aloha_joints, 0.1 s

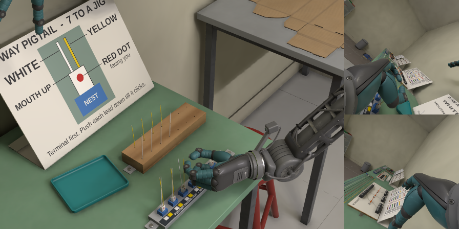R joints 8 7 -26 129 -8 -75 19, 517 -80 404, 40 7 -91, 90 16 41, 96, tips 15 -12 123, 21 106 124, 4 106 125, -13 107 122. L joints -30 28 -25 82 17 51 81, 305 184 119, 50 -87 -1, -86 -49 -13, 5, tips 17 -32 106, 18 -61 108, 6 -43 70, -10 -40 66. Torso joints 544. Base. Camera 830 818 941, -47 -61 -64, -79 62 -1
[-0.523, 0.493, -0.430, 1.426, 0.291, 0.885, 1.422, 0.05, 0.017, -0.032, 0.106, 0.018, -0.061, 0.108, 0.006, -0.043, 0.070, -0.010, -0.040, 0.066, 0.147, 0.130, -0.453, 2.259, -0.142, -1.312, 0.328, 1.00, 0.015, -0.012, 0.123, 0.021, 0.106, 0.124, 0.004, 0.106, 0.125, -0.013, 0.107, 0.122, 0.544, 0.000, 0.000, 0.000]

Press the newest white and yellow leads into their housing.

[-0.577, 0.563, -0.413, 1.520, 0.243, 0.853, 1.349, 0.06, 0.017, -0.032, 0.107, 0.018, -0.062, 0.108, 0.006, -0.043, 0.075, -0.010, -0.040, 0.065, 0.148, 0.130, -0.453, 2.258, -0.141, -1.311, 0.327, 1.00, 0.015, -0.012, 0.123, 0.021, 0.106, 0.124, 0.004, 0.106, 0.125, -0.013, 0.107, 0.122, 0.544, 0.000, 0.000, 0.000]
